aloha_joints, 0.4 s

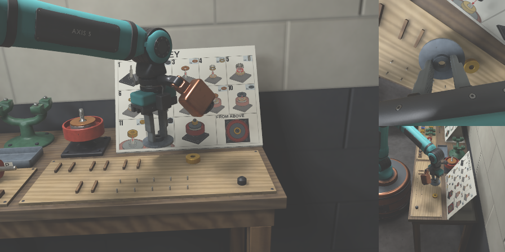R joints 1 10 96 0 74 92, 748 -18 81, 0 0 -100, 100 -5 0, 29. Camera 195 -633 418, 69 63 -36, 66 -75 -5
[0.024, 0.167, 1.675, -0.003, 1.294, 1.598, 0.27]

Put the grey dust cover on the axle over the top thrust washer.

[-0.124, 0.129, 1.641, -0.003, 1.367, 1.755, 0.00]
